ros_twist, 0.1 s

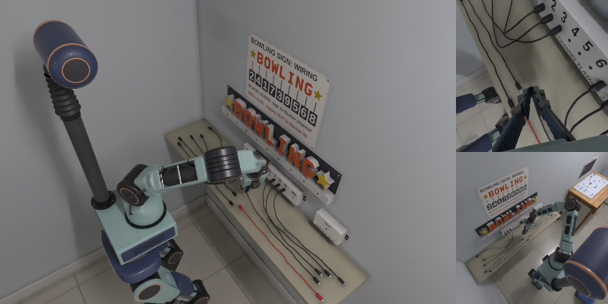R 473 -19 65, 9 35 -93, 97 -26 0, 11. Base. Camera -145 -784 1205, 41 60 -68, 83 -56 1

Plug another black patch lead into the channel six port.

twist: {linear: {x: 0.049, y: -0.008, z: 0.074}, angular: {x: 0.01, y: 0.01, z: -1.23}}
gripper: {position: 0.000}
cmd_vel: {linear: {x: 0.000, y: 0.000}, angular: {z: 0.00}}
